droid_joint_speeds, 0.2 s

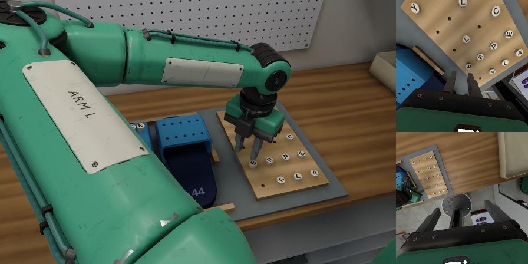R joints 124 42 -90 105 -60 104 -113, 489 -186 399, 0 0 -100, 0 -100 0, 110. L joints 99 34 -109 113 92 -75 32, 509 113 75, 0 1 -100, -72 -69 0, 28. Torso joints 596. Camera 75 304 565, 71 -13 -69, -15 -99 3

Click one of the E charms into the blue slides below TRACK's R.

[0.00, 0.00, 0.00, 0.00, 0.00, 0.00, 0.00, 0.00, -0.14, -0.22, -0.09, -0.08, -0.15, 0.13, 0.48, 0.74, -0.001]
